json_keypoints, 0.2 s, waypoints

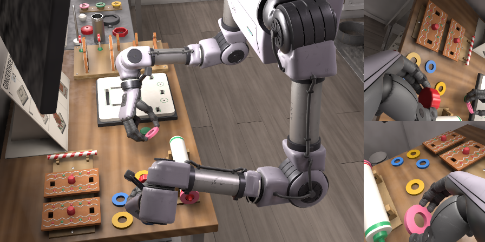R 287 -187 941, -55 35 -76, 74 62 -25, 46, tips 15 16 124, 23 78 125, 5 77 125, -12 42 57, -28 40 52. L 347 132 1034, -36 -91 -21, -57 4 82, 31, tips 15 -24 124, 23 -70 125, 5 -70 125, -12 -43 56, -28 -40 50. Base. Camera 459 1032 1926, -17 -77 -61, -98 22 0
{"right": {"points": [352.3, -229.3, 1032.3, 262.1, -207.5, 949.3, 311.4, -166.5, 932.9], "thumb": [15.1, 16.4, 124.1], "index": [23.3, 78.1, 125.4], "middle": [5.0, 77.1, 125.2], "ring": [-11.7, 42.4, 56.9], "little": [-27.6, 39.5, 52.1]}, "left": {"points": [391.0, 241.4, 1058.7, 332.9, 133.5, 1054.3, 361.9, 131.4, 1012.7], "thumb": [15.0, -24.1, 124.0], "index": [22.5, -69.8, 125.0], "middle": [5.0, -70.0, 124.8], "ring": [-11.8, -43.2, 55.8], "little": [-27.8, -40.2, 50.5]}, "base": [0.0, 0.0, 0.000]}

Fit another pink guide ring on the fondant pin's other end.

{"right": {"points": [347.9, -260.1, 1016.8, 250.5, -207.4, 963.9, 289.6, -184.8, 939.4], "thumb": [15.7, 23.7, 123.2], "index": [23.4, 74.0, 125.1], "middle": [5.0, 74.6, 124.5], "ring": [-11.5, 42.1, 57.1], "little": [-27.4, 39.6, 52.0]}, "left": {"points": [390.9, 241.4, 1058.7, 337.2, 133.2, 1048.0, 357.4, 131.8, 1019.0], "thumb": [16.1, -37.2, 121.0], "index": [21.5, -62.4, 123.4], "middle": [5.0, -63.5, 122.9], "ring": [-11.7, -43.3, 55.8], "little": [-27.4, -39.8, 50.7]}, "base": [-0.2, -0.1, 0.000]}
